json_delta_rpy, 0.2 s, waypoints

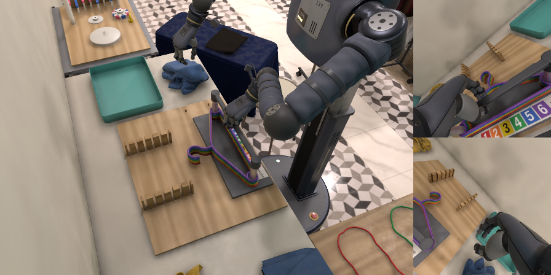R 426 -270 301, -13 -3 -99, 97 20 -14, 20, tips 16 29 124, 24 65 125, 6 63 126, -10 40 66, -21 40 59. L 347 0 176, -1 0 -100, -100 -1 1, 13, tips 14 -33 123, 24 -61 125, 6 -61 125, -10 -43 56, -22 -42 51. Base. Camera 752 750 1111, -23 -59 -77, -93 37 0

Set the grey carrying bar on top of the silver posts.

{"right": {"position": {"x": 0.0, "y": 0.1, "z": -0.7}, "grip": 0.13, "thumb": {"thumb_x": -1.0, "thumb_y": 4.0, "thumb_z": 0.0}, "index": {"index_x": 0.0, "index_y": -4.0, "index_z": 0.0}, "middle": {"middle_x": 0.0, "middle_y": -5.0, "middle_z": 0.0}, "ring": {"ring_x": 0.0, "ring_y": 0.0, "ring_z": -0.3}, "little": {"little_x": -0.7, "little_y": 0.0, "little_z": -1.0}}, "left": {"position": {"x": 0.5, "y": 0.1, "z": -8.7}, "rotation": {"roll": -0.2, "pitch": -0.5, "yaw": -0.5}, "grip": 0.00, "thumb": {"thumb_x": 0.5, "thumb_y": -8.0, "thumb_z": -2.5}, "index": {"index_x": -0.5, "index_y": 3.5, "index_z": -1.0}, "middle": {"middle_x": 0.0, "middle_y": 5.0, "middle_z": -2.0}, "ring": {"ring_x": -0.2, "ring_y": 0.6, "ring_z": -0.2}, "little": {"little_x": 0.5, "little_y": 0.4, "little_z": 0.3}}, "base": {"forward": 0.3, "left": 0.0, "turn_left": 0.0}}
